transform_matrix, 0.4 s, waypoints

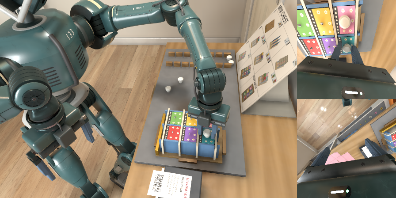R 373 -195 257, 0 0 -100, 0 100 0, 110. L 560 145 102, 1 0 -100, 99 14 1, 31. Base. Camera 749 -303 706, -50 54 -68, 79 60 -11
right matrix: -1.000 0.000 0.000 0.373 0.000 1.000 0.000 -0.195 0.000 0.000 -1.000 0.257; gripper: 0.110
left matrix: -0.142 0.990 0.013 0.560 0.990 0.142 -0.005 0.145 -0.007 0.012 -1.000 0.102; gripper: 0.031
base: 0.000 0.000 0.000

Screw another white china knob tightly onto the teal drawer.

left matrix: -0.138 0.990 0.013 0.560 0.990 0.138 -0.005 0.145 -0.007 0.012 -1.000 0.101; gripper: 0.016
